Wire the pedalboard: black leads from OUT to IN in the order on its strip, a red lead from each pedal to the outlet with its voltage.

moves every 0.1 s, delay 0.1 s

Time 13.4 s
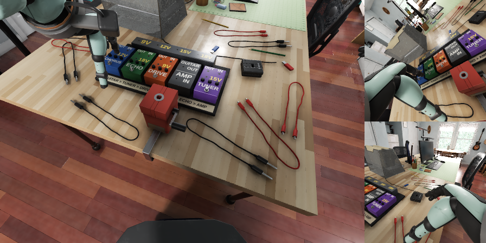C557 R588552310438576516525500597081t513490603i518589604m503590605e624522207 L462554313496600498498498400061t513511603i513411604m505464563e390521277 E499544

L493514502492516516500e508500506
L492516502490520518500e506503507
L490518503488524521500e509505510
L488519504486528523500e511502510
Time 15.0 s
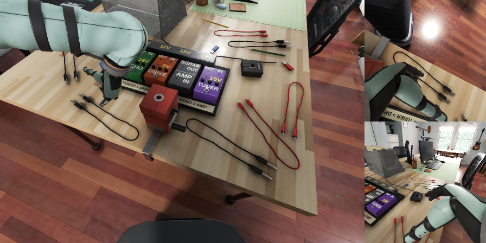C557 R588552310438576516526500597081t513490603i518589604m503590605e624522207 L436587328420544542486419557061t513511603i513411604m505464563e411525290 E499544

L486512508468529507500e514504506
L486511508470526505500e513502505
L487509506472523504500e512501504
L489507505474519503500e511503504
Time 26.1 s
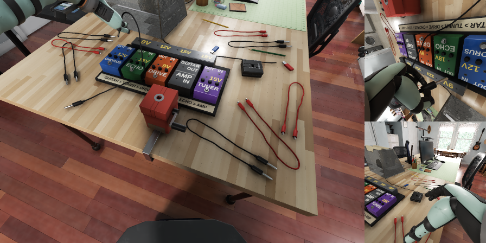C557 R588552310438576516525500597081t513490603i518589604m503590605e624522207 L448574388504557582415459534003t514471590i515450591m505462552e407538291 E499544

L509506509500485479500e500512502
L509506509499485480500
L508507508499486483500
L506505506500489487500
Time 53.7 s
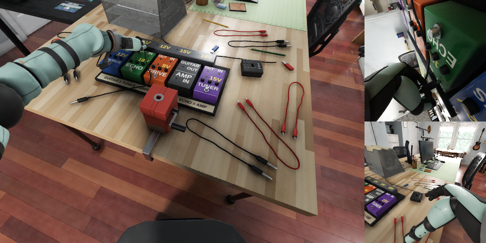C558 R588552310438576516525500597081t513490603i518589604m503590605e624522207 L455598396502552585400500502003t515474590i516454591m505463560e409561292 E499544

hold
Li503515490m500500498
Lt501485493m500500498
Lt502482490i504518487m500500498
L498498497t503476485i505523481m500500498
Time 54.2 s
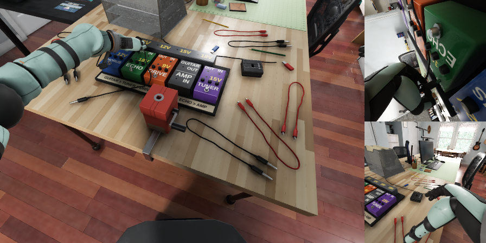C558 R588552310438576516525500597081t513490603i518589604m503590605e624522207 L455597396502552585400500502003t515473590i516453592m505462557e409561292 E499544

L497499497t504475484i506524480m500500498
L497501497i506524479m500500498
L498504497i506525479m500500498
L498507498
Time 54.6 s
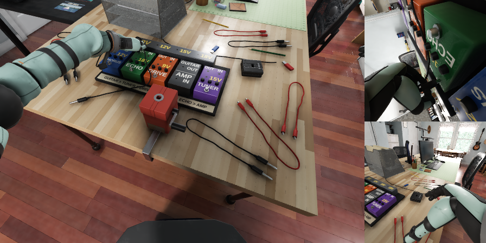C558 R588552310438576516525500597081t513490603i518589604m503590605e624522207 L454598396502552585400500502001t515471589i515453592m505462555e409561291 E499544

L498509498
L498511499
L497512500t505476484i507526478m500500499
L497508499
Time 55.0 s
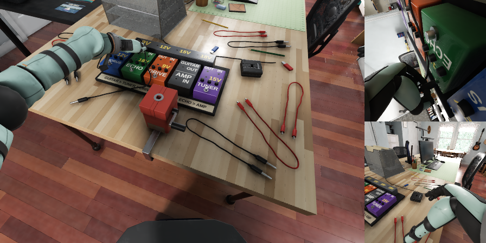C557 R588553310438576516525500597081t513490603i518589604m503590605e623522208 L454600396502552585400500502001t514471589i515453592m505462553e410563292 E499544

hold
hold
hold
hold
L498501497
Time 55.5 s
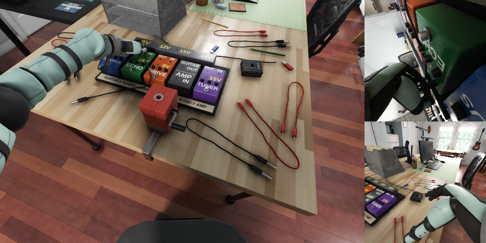C557 R588552310438576516525500597081t513490603i518589604m503590605e623522208 L454601396502552585400500502001t514471589i515452592m505462552e410563292 E499544

L498499497
L498497498
L498496498
L498495497
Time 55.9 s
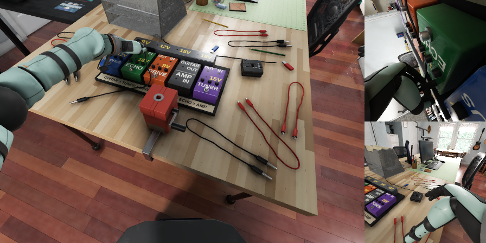C558 R588552310438576516525500597081t513490603i518589604m503590605e624522207 L454600396502552585400500502001t515471589i515452593m505462552e410562291 E499544

hold
hold
hold
Lt502482490i505520485m500500502
Lt500495497i501504495m500500505
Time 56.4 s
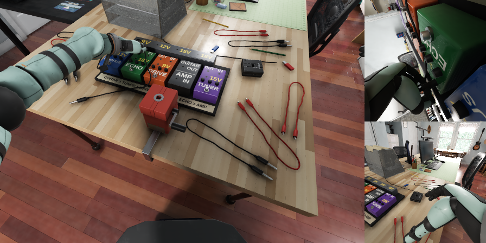C558 R588552310438576516525500597081t513490603i518589604m503590605e624521206 L454600395502552585400500502001t515471590i515452593m505462552e409562291 E499544

Lt499506501i499492498m500501509
Lt499509502i499490498
Lt499509502i499491499
Lt499504500i499495500m500500503
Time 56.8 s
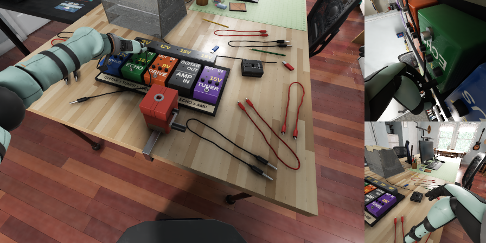C558 R588552310438576516525500597081t513490603i518589604m503590605e624522207 L454599395502552585400500502008t515475590i515446591m505464560e409562291 E499544

Li500499500
Lt500499499i500501500
L500497497
L499494495
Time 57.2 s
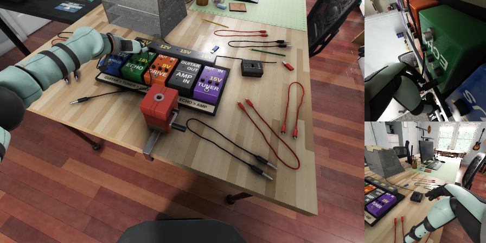C557 R588552310438576516525500597081t513490603i518589604m503590605e624522207 L454599395502552585400500502014t514479590i514442591m505464562e409562291 E499544

L499487491
L500481488
L499473489
L499467492e492475499
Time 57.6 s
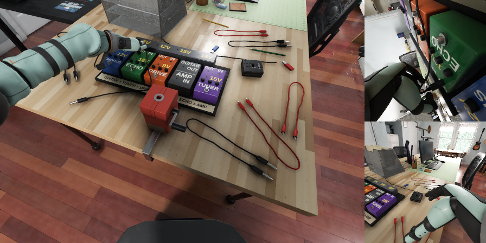C558 R588552310438576516525500597081t513490603i518589604m503590605e624522207 L454595392501552585400500502013t514479590i514442591m505464563e404558289 E499544

L500464491e492472498
L500464488e491473496
L500468483e488474492
L499472479e486475489
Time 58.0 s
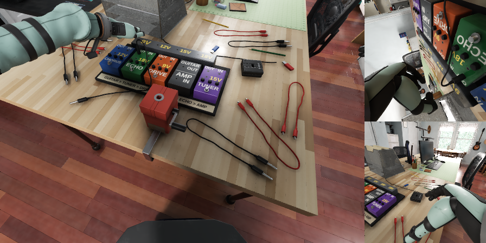C558 R588552310438576516525500597081t513490603i518589604m503590605e624522207 L454580389501552585400500502013t514479590i514442591m505464563e399545288 E499544

L499481480e489481491
L499488486e494487494
L500494493e498496498
Le500502500
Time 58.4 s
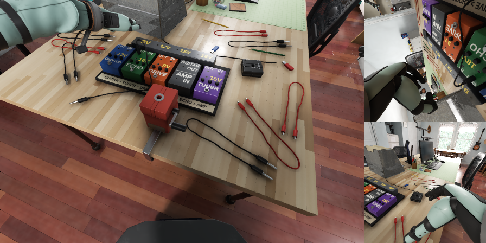C557 R588552310438576516525500597081t513490603i518589604m503590605e624522207 L454572381502552585400500502013t514479590i514442591m505464563e393535283 E499544

hold
hold
B500501500
B502508494
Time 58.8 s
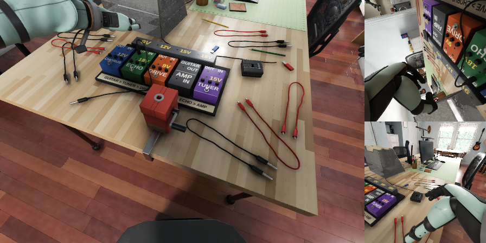C557 R588552310438576516525500597081t513490603i518589604m503590605e624522207 L454572381502552585400500502013t514479590i514442591m505464563e393535283 E499544

B505522483
B508537472
L492501500 B510547465
B512553461
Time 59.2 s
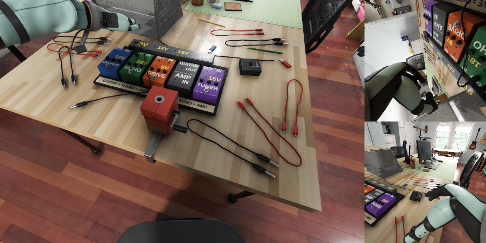C557 R587553310437576516525500597081t513490603i518589604m503590605e619521207 L453571381501552585400499502013t514479590i514442591m505464563e389536285 E499544

B512553460
B511548463
B508539470
B505526481
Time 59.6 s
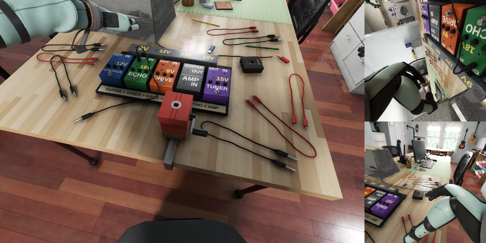C557 R588552310438577516525500597081t513490603i518589604m503590605e625522207 L454572381502552585400500502013t514479590i514442591m505464563e395536283 E499544

B502512492
B501510493
B500521484
B500535473
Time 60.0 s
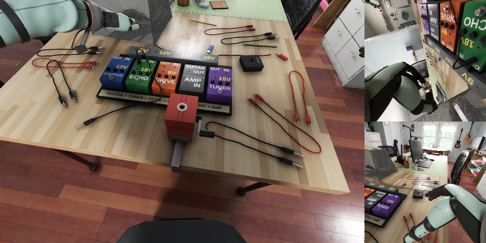C557 R588552310438576517526500597081t513490603i518589604m503590605e624522207 L454572381502552585400500502013t514479590i514442591m505464563e393535283 E499544

B500547466
B501554461
B501555460
B501550464
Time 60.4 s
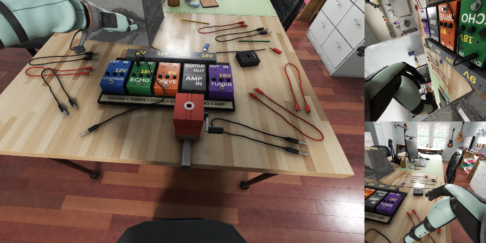C557 R587552310438577517525500597081t513490603i518589604m503590605e622522206 L453572381502552585400500502013t514479590i514442591m505464563e392536285 E499544

B501540470
B501527480
B500512491
hold
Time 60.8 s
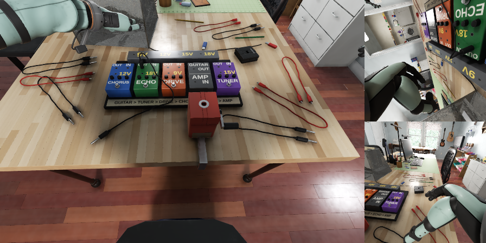C557 R588552310438577516525500597081t513490603i518589604m503590605e626522207 L455572381502552585400500502013t514479590i514442591m505464563e395535283 E499544

hold
hold
hold
hold
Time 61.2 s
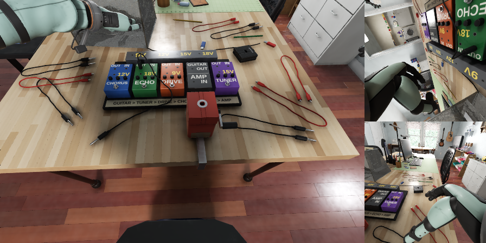C557 R588552310437576516525500597081t513490603i518589604m503590605e623522207 L454571381502552585400500502013t514479590i514442591m505464563e392535283 E499544

hold
L500497500501499500500
L500495503503498499500
L499494506504497499500
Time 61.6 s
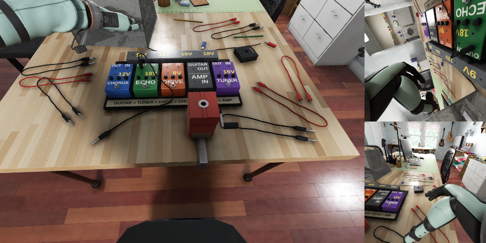C557 R588552310438576516525500597081t513490603i518589604m503590605e624522207 L454571381501551586400500501013t514479590i514442591m505464563e394535283 E499544

L498492508506495498500e504503504
L499488510509494496500e504504504
L501484511511495495500e505503504
L504481511513497494500
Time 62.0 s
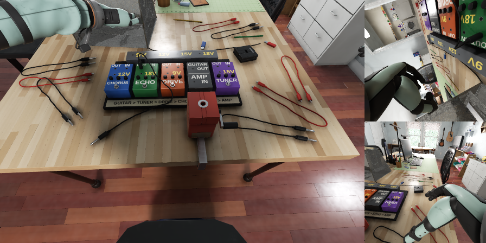C557 R588552310438576516525500597081t513490603i518589604m503590605e624522207 L453568385497544590400504495013t514479590i514442591m505464563e394535284 E499544

L509478508514500492500e507502505
L514476504515503491500e506502504
L520475498516508490500
L527476491515514490500
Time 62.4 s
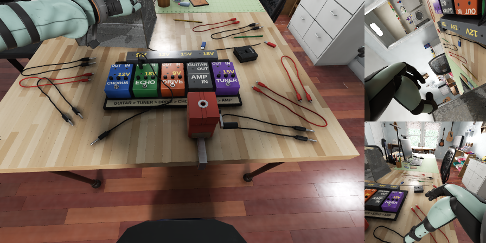C557 R588552310438576516525500597081t513490603i518589604m503590605e624522207 L458557390503522598402518499013t514479590i514442591m505464563e397536286 E499544

L533480481513520491500e509501506
L538487471509526492500e509503506
L540496462504531495500e510502506
L539507454499535500500e511500506
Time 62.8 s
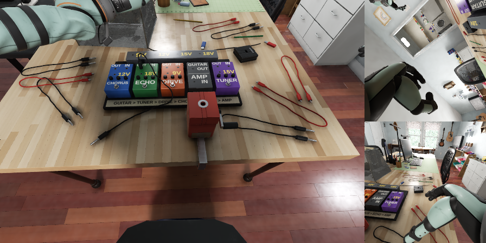C557 R588552310438576516525500597081t513490603i518589604m503590605e624522207 L473550383531505595408528528013t514479590i514442591m505464563e400536287 E499544

L534519447493538506500e512501507
L525530442487539512500e512502507
L513539441482537519500e512501506
L500545442478535525500e513501506
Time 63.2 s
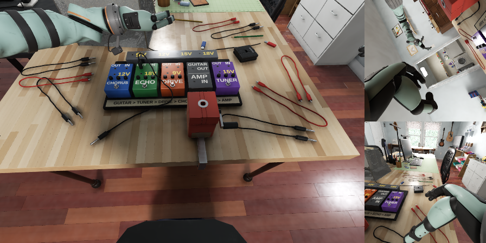C558 R588552310438576516525500597081t513490603i518589604m503590605e624522207 L489558359575517564434529570013t514479590i514442591m505464563e403536289 E499544

L487547446475530531500e514500507
L475546452475524536500e513500507
L466541459475519540500e512501505
L460534466477513542500e512501506
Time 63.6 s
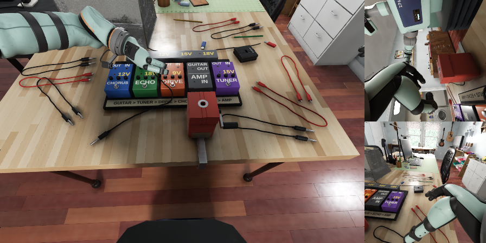C557 R588552310438576516525500597081t513490603i518589604m503590605e624522207 L484581334574566513456533583013t514479590i514442591m505464563e407535291 E499544

L458526473479508543500e512500505
L458518480482505542500e512502505
L461512485486501540500e511502505
L466507489489499536500e509501503
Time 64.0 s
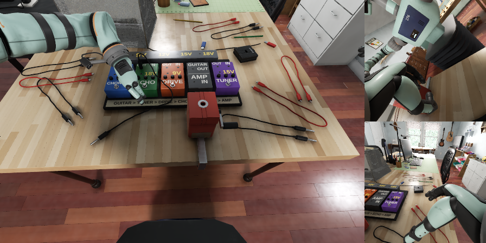C557 R588552310438576516525500597081t513490603i518589604m503590605e624522207 L464594322520596479446529579013t514479590i514442591m505464563e410535293 E499544

L471502492492498532500e509500503
L476500494495497527500e507501503
L482498496497497521500e506500502
L488498496498497515500e506501503
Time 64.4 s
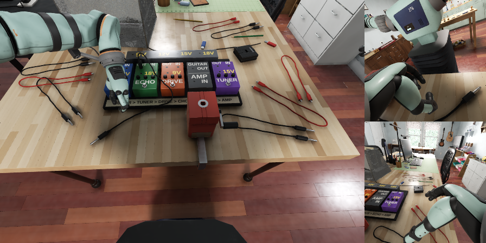C558 R588552310438576516525500597081t513490603i518589604m503590605e624522207 L449596318471590466433507574013t514479590i514442591m505464563e413535293 E499544

L493499497499498509500e504502502
L496499498
hold
hold
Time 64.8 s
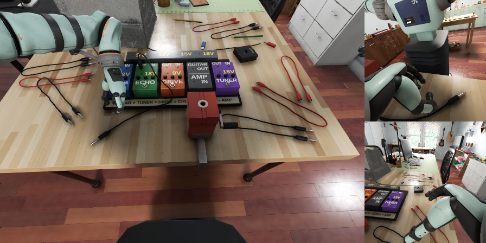C557 R588552310438576516525500597081t513490603i518589604m503590605e624522207 L446596317462585464431500572013t514479590i514442591m505464563e413535294 E499544

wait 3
L500499499
hold
hold
L499502499
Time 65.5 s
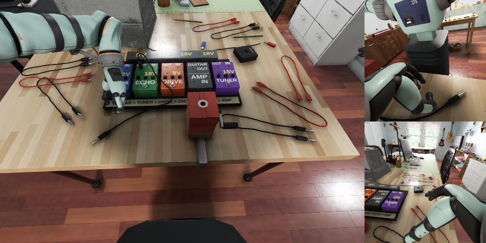C557 R588552310438576516525500597081t513490603i518589604m503590605e624522207 L446596317462585464431500572013t514479590i514442591m505464563e413535294 E499544

L499507499
L499511499
L499514499
L499512498
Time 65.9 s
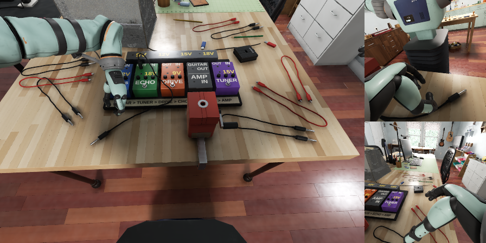C557 R588552310438576516525500597081t513490603i518589604m503590605e624522207 L446600317462585464431500572013t514479590i514442591m505464563e414538294 E499544

L499508498
L499503499
hold
hold
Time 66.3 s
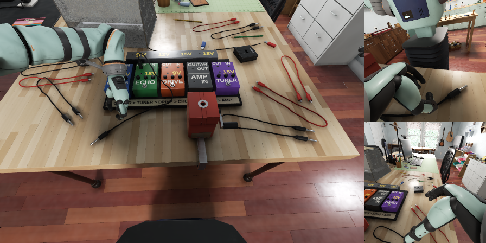C557 R588552310438576516525500597081t513490603i518589604m503590605e624522207 L446604317462585464431500572013t514479590i514442591m505464563e414540294 E499544

L497502496
L493505493
L488510490500499500500
L484514487500498500500
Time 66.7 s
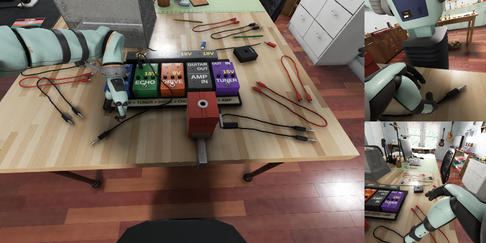C557 R588552310438576516525500597081t513490603i518589604m503590605e624522207 L445605316462585464431500572013t514479590i514442591m505464563e412540294 E499544

L481516486500498500500
L482517486500498500500
L486517488
L490515491
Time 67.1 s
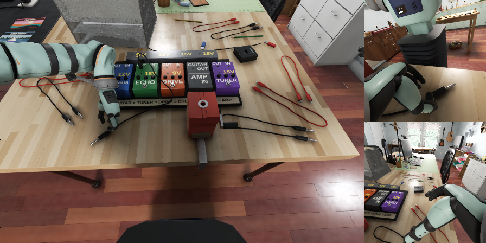C557 R588552310438576516525500597081t513490603i518589604m503590605e624522207 L438612311463585463429500570013t514479590i514442591m505464563e405544291 E499544

L494512494500499500500
L497510497
L498507498
L499504498
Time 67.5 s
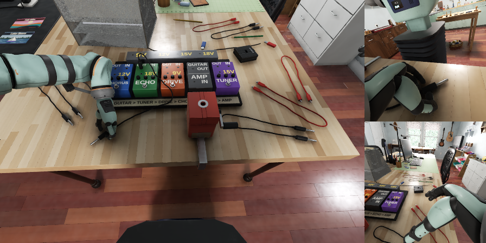C557 R588552310438576516525500597081t513490603i518589604m503590605e624522207 L435619308464585462428500569013t514479590i514442591m505464563e402547290 E499544

hold
L499500499
Lt500498500i500502500
Lt500496500i500504500
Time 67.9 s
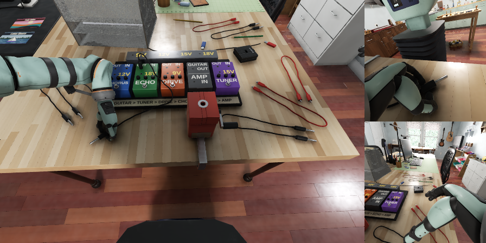C557 R588552310438576516525500597081t513490603i518589604m503590605e624522207 L435620308464585462428500569013t514479590i514442591m505464562e402548290 E499544

Li500504500
Lt500497500i500504500
Li500504500
Lt500498500i500504500
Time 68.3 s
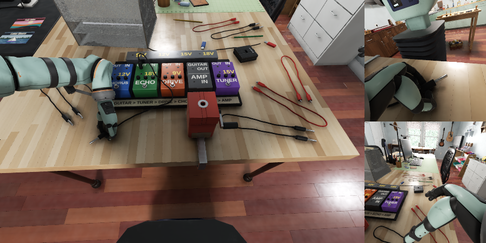C557 R588552310438576516525500597081t513490603i518589604m503590605e624522207 L435620308464585462428500569008t514475590i515446591m505464562e402548290 E499544

Lt500498500i500505500
Lt500498500i500499500
Lt500501500i500501500
Lt501497498i501506497m500500499
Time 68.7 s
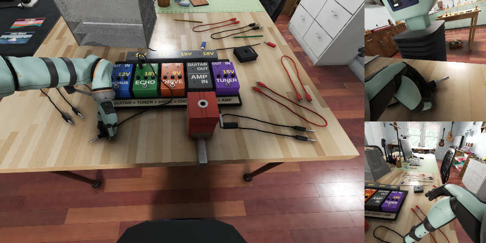C557 R588552310438576516525500597081t513490603i518589604m503590605e624522207 L435620308464585462428500569004t514473591i515449592m505464562e402548290 E499544

Lt501491495i502512494m500500497
Lt502486493i503514492
Lt501488494i502510494m500500497
L500496498t501492497i501507497m500500497
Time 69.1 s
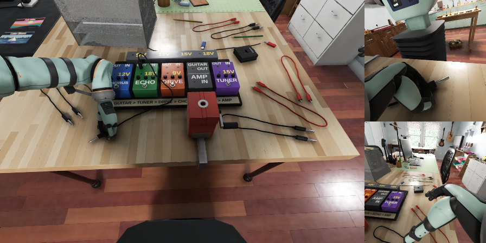C557 R588552310438576516525500597081t513490603i518589604m503590605e624522207 L435620308464585462428500569002t515472590i515452591m506464560e403548290 E499544

L500492498t501494498i501505498
L499484499m500500497
L499475500i501506497
L500466499m500500497
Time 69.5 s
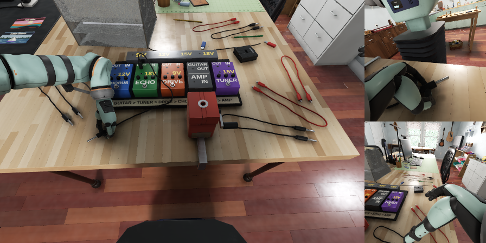C557 R588552310438576516525500597081t513490603i518589604m503590605e624522207 L435616308464585462428500569003t515472590i515451591m506464556e401544289 E499544

L500458499
L499453499i501507497m500499498
L499452499t501492496i502508496
L500453499t501490495i502510495m500499499
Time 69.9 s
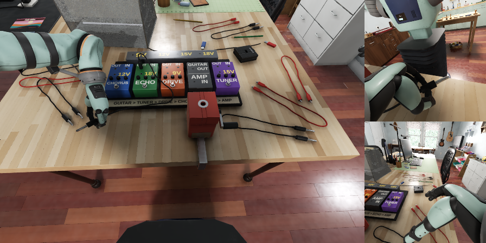C557 R588552310438576516525500597081t513490603i518589604m503590605e624522207 L434597309464585463428500569003t515472590i515451592m506463553e399532286 E499544

L500457498t501489494i502511494
L500467498t501487494i502512493
L499479499t502486493i503513492
L499489499t501488494i502512493
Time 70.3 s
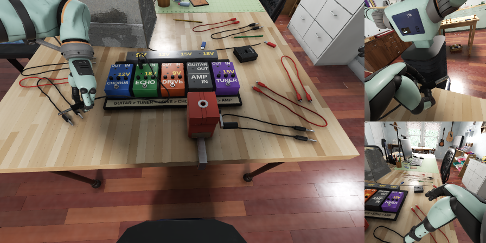C557 R588552310438576516525500597081t513490603i518589604m503590605e624522207 L435582308464585463428500569003t515472590i515451591m506462553e398526284 E499544

Lt501493497i502508496
Lt501495498i501506497
hold
hold
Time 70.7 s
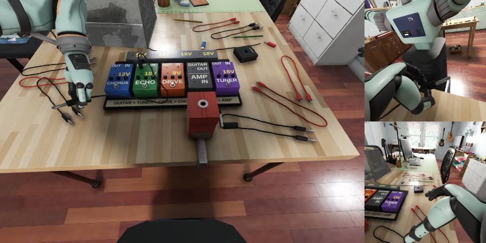C557 R588552310438576516525500597081t513490603i518589604m503590605e624522207 L435579308464585462428500569003t514472590i517451592m506462553e398524284 E499544

hold
L503498501502500498500
L508497505505499496500
L515496509508497493500
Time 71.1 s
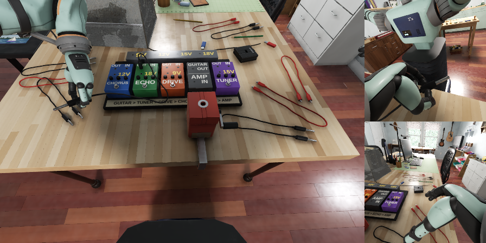C557 R588552310438576516525500597081t513490603i518589604m503590605e624522207 L435579309464586463428500569003t515473590i516451592m506462553e398524284 E499544

L522495513511496490500
L529494517515496488500t501493497
L534494519518495486500t501491496i501508496
L535494520519494485500t501490495i501509495
